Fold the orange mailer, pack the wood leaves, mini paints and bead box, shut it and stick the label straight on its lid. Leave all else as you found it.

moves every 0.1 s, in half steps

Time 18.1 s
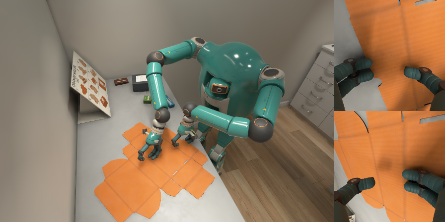C543 R480701381469582452559557558044t500468630i512528631m488532631e487620474 L524706409489599493415487448047t500532629i512467632m488469630e590635371

L494500489i500505502m500502500
Ri500514503 L494494492i500503501m500499500
L493490490i500502500m500498501
Rm500500499 L492484489i500500498
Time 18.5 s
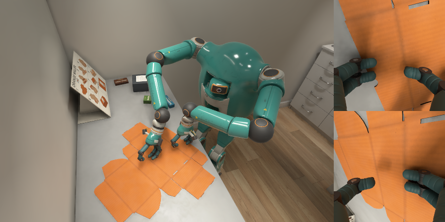C543 R480701381469582452559556558045t500468630i512529631m488532631e487619474 L523705408489599493415486448044t500532629i512472634m488471630e590634371

Rm500499500 L489480486i500498497
Rm500499500 L485476484
Ri500514502m500499500 L481476479i500498499
Rm500499500 L477478477
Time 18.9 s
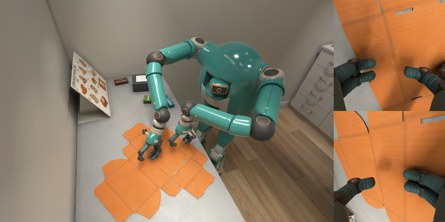C543 R480701381469582452559556558045t500468630i512529631m488531631e487619474 L520700404488599493415486448045t500532629i512470631m488470631e590632370

L474480472
L474480472
L483488480
Ri500514503
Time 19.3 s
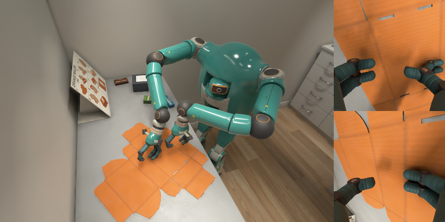C543 R480701381469582452559557558044t500468630i512530631m488531631e487619474 L516696399488599493415486448045t500532629i512470631m488470631e589630371

hold
hold
L532498529
L562498556
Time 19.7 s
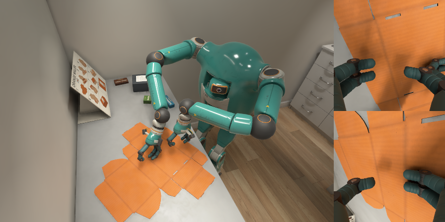C543 R480701381469582452559556558045t500468630i512530631m488531631e487619474 L520695404488599493415486449045t500532629i512470631m488470631e590629370

L563514553
L545536536
L519552516
L500556500
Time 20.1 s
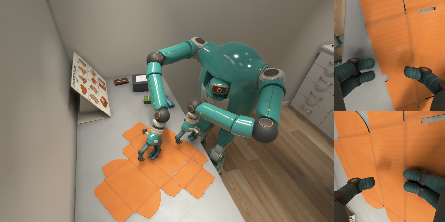C543 R480701381469582452559557558044t500468630i512530631m488531631e487620474 L528703410488599492415486448045t500532629i512470631m488470631e593633369

L494546495
L496532495
Ri500514504 L498516497
L498514497i500499502
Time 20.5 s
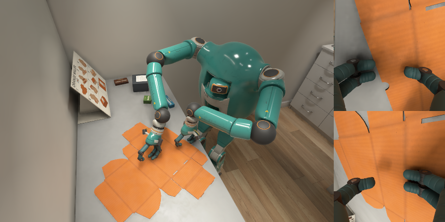C543 R480701381468582452559557558044t500468630i512530631m488531631e487620474 L528707410489599493415487449044t500532629i512471628m488470630e593636370

Li500498503
Li500498504
L495510494m500498501
L488508487i500497505
L483506480
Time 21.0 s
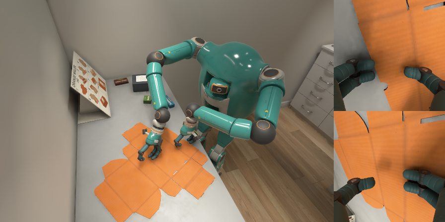C543 R480701381469582452559557558044t500468630i512529631m488531631e487620474 L527707409489599493415487448046t500532629i512469629m488469631e593636370

L487508482i500497505
L490510487i500499505
L493510488i500501505m500501500
L492512486
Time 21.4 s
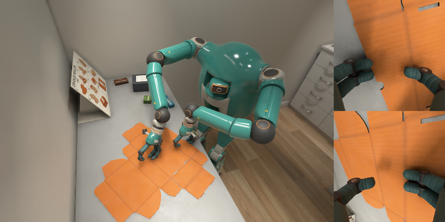C543 R480701381468582452559557558044t500468630i512529631m488531631e487620474 L526707409489599493415487448048t500532629i512466630m488467631e592636370

L492512486i500503504m500503499
Ri500515503 L491512484i500504504
L491512484i500505504m500504499
L491510484i500506503m500505498
L491508484i500507503m500506498
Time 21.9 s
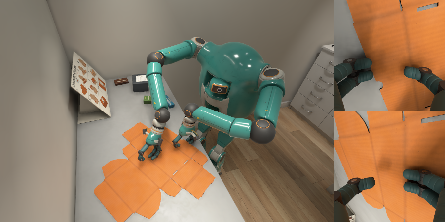C543 R480701381468582452559557558044t500468630i512529631m488531631e487620474 L526706408490599493415488448049t500532629i512465631m488466632e592636370

L490504483i500508502m500507497
Ri500515502 L490502483i500509502m500508497
L492496486m500510497
L490490487m500512497
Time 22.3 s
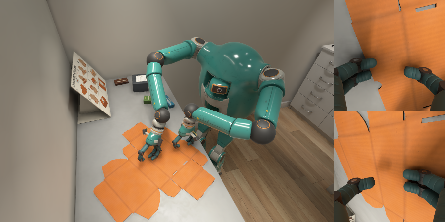C543 R480701381468582452559557558044t500468630i512529631m488531631e487620474 L526706407490599493415487448046t500532629i512473633m488464632e592636370

L488484487m500513496
L486480485i500498499m500515496
L484476485i500496497m500516495
L480472483m500518495
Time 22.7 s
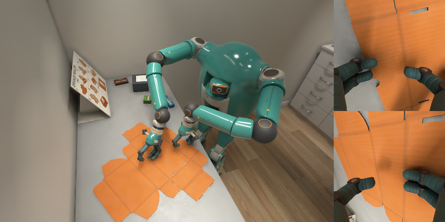C543 R480701380468581451559557557044t500468630i512529631m488531631e487620474 L524702405488599492415486449043t500532629i512472632m488471630e593633370

L486476485m500503500
L485480484m500494503
Ri500516503 L481482479
L485490484m500494501
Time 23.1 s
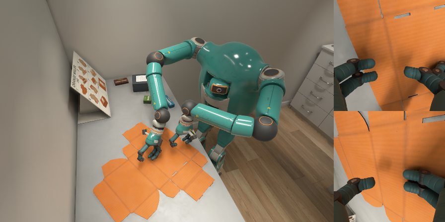C543 R480701380468581451559557557044t500468630i512529631m488531631e487620474 L521697402488599492415486448044t500532629i512470630m488472630e592631370

hold
hold
hold
L536502531500504500500
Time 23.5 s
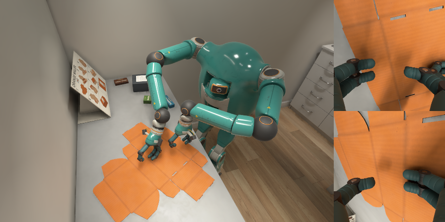C543 R480701380468582452559557558044t500468630i512529631m488531631e487620474 L520696401488599493415486449045t500532629i512470630m488469630e592631370

L565508556500506500500
L547536539
Ri500517503 L513562508
L496562495
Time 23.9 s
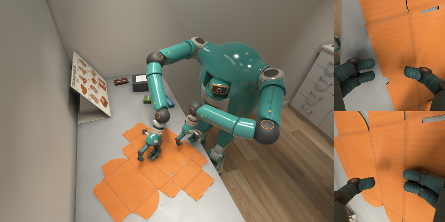C543 R480701380468582451559557558044t500468630i512529631m488531631e487620474 L529705408488599493414486451045t500532629i512470630m488469630e595635369

L494544495
L498522497
L498514497500502500500i500500501
Li500499502m500500502
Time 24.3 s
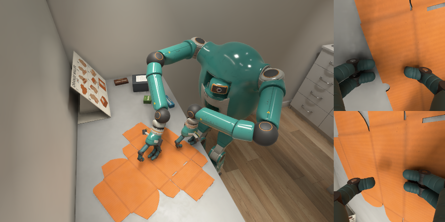C543 R480701380468581451559557557044t500468630i512529631m488531631e487620474 L529708408489599493414487452045t500532629i512470629m488470629e595637369

L498512497
L496510495i500499503m500499503
L489506488
Ri500518502 L484502482i500499503m500499503
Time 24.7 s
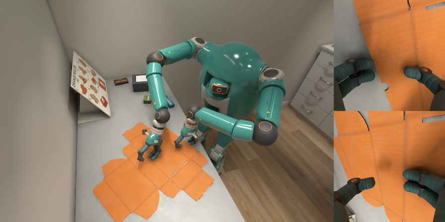C543 R480701381468581451559557558044t500468630i512529631m488531631e487620474 L528707408489599494413487451047t500532629i512467630m488469630e594637369

L487502482m500499503
Li500504502m500500502
L493506488i500507501
L493508488i500508501m500501500
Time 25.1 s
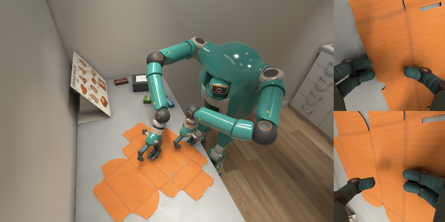C543 R480701381468581451559557557044t500468630i512529631m488531631e487620474 L527707407489599494414487451049t500532629i512463632m488469632e594637369

L494508485i500510500m500501499
Ri500519503 Li500511500
L492506486i500513499
L492504486i500514499m500501499
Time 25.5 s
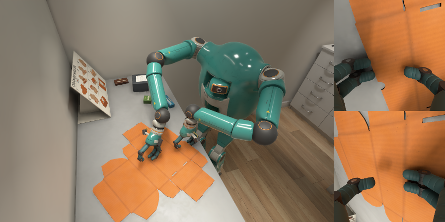C543 R480701380468581451559557557044t500468630i512529631m488531631e487620474 L527707407489599494414488451049t500532629i512463632m488469632e594637369

L492502486i500515498
L490498487i500516498m500501499
L489496488i500517497m500501499
L489492488i500518496
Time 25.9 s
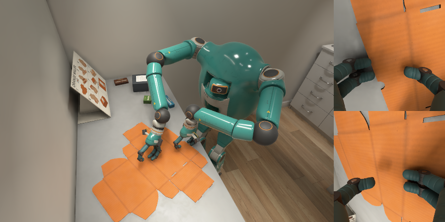C543 R480701380468581451558557557044t500468630i512529631m488531631e487620474 L527706406489599493414487451048t500532629i512463633m488469631e594636369

Ri500520503 L487486490i500519495m500501499
L486480491i500520494
L483476488i500521492
Ri500520502 L483476488i500521491
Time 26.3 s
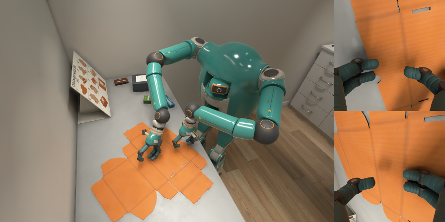C543 R479701380468581451559557557044t500468630i512529631m488531631e487620474 L525702404488599493414486451040t500532629i512479628m488470630e594634369

L490478490i500500499
Ri500520502 L490476487i500490503
L481476479i500488504
L476480475
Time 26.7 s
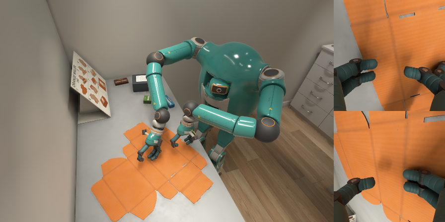C543 R479701380468581451559557557044t500468630i512529631m488531631e487620474 L522697401488599493414486451044t500532629i512472630m488470630e594631369

L482490483
L492498493
hold
hold
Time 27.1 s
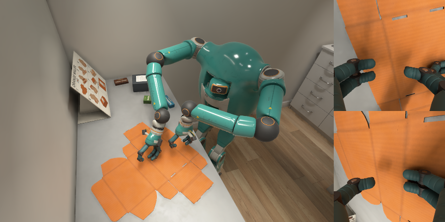C543 R480701380468581451559557557044t500468630i512529631m488531631e487620474 L520696399488599493414486452045t500532629i512470630m488470630e593631369

Ri500521502 L533504527500504500500
L564514552500508500500
L547540535
L510562507
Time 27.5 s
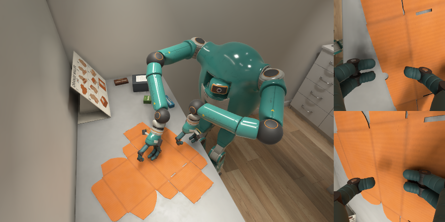C543 R480701380468581451558557557044t500468630i512529631m488531631e487620474 L529701406488599493412486455045t500532629i512470630m488470630e597633368

L495558496
L496542495
L498522497
Ri500520502 Li500499503
